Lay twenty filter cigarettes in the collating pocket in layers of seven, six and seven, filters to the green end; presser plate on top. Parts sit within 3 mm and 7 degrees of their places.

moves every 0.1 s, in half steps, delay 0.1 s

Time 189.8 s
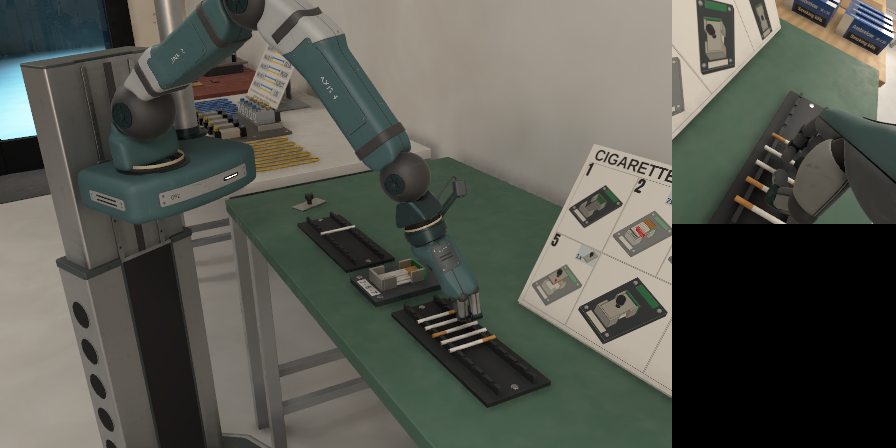C523 R549637471515591539536532412004t517533606i518561608m506544574e475519508

R511516461
R503516481498500498500
R499514494
R500508498
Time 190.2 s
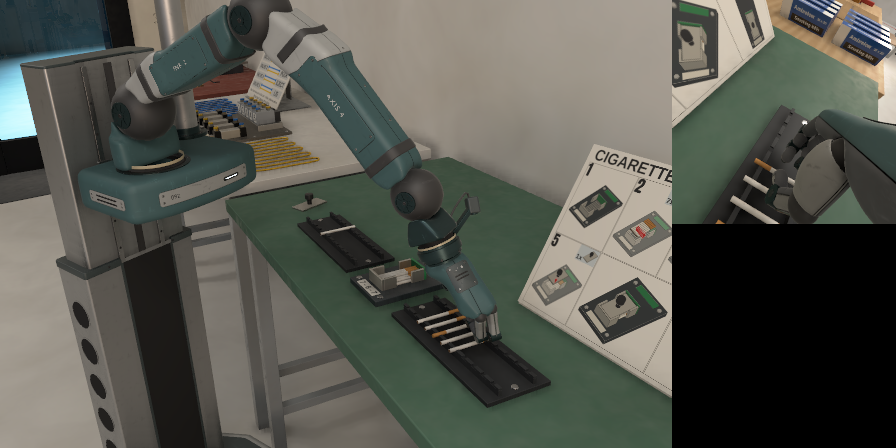C523 R551640464516592537537529412004t517533606i518561608m506544574e476523505

R500504500
R500502500
hold
hold
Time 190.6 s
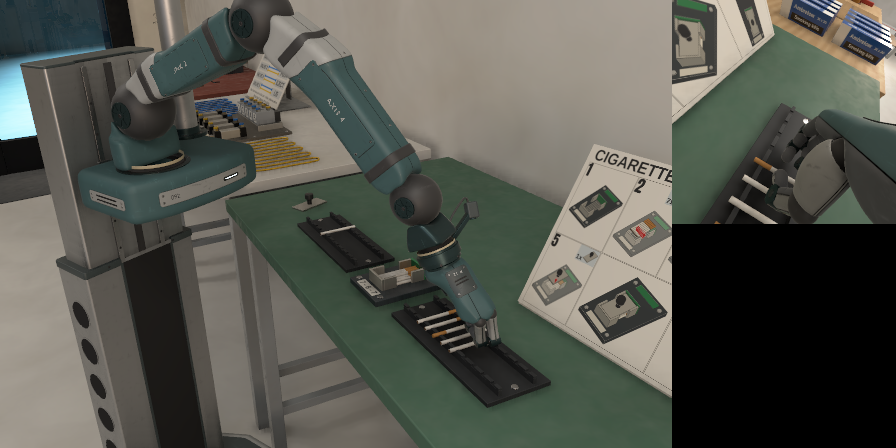C523 R551641464516592537537529412004t517533606i518561608m506544574e476524505

R500512500
R498522500
R498524500
R500518500
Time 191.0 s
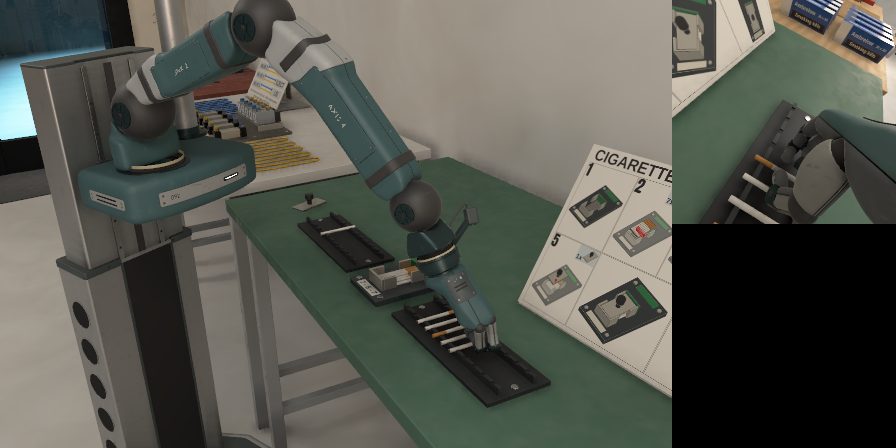C523 R551645464516592537537529412004t517533606i518561608m506544574e477527504

R500512500
R500508500
hold
hold
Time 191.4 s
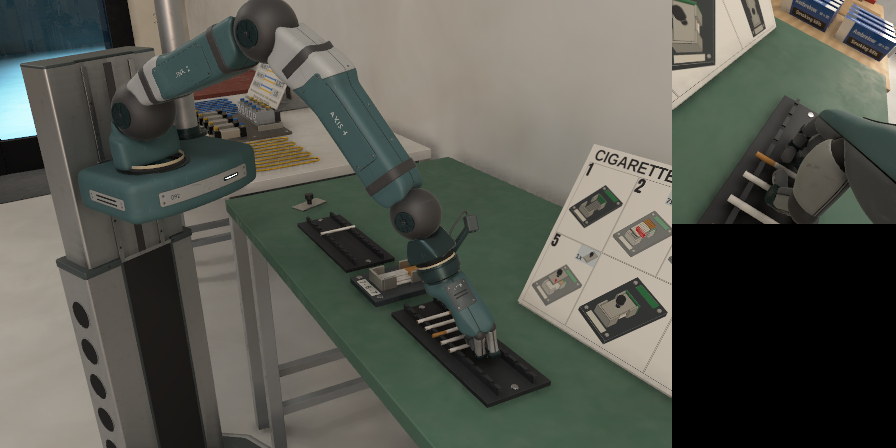C523 R551647464516592537537529412004t517533606i518561608m506544574e478528504

Rt500505500i500495500
hold
Ri500495500
Ri500495500
Ri500495500
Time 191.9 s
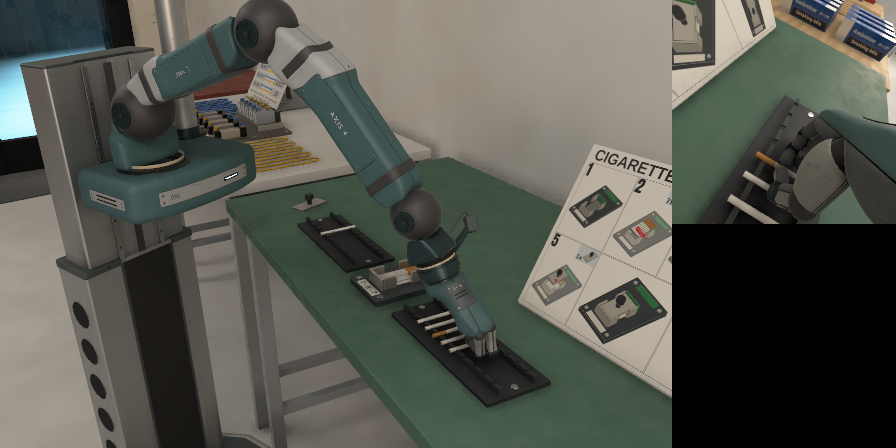C523 R551647464516592537537529412000t517537606i519556608m506544574e478528504

Rt500501500
Rt500499499i500499499
Ri500499498m500500498
Rm500500497
